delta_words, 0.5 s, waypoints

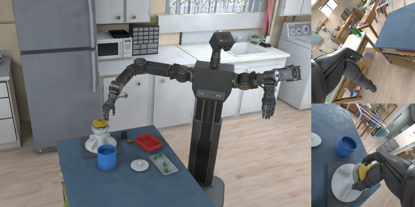R -251 981 1742, 1 100 0, -48 1 -88, 63, tips 12 1 105, 20 77 106, 6 77 105, -8 34 55, -18 33 50. L 618 764 1467, 0 100 0, 23 0 97, 81, tips 13 10 103, 18 -89 104, 3 -90 105, -11 -90 102, -24 -88 86. Base. Camera 1202, 2 45 89, 100 -4 0

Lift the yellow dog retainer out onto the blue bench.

R left 65 up 8 near 13 cw 27 tipleft 1 open 1t500501500i500500500m500500500l500500500 L right 0 B500500500
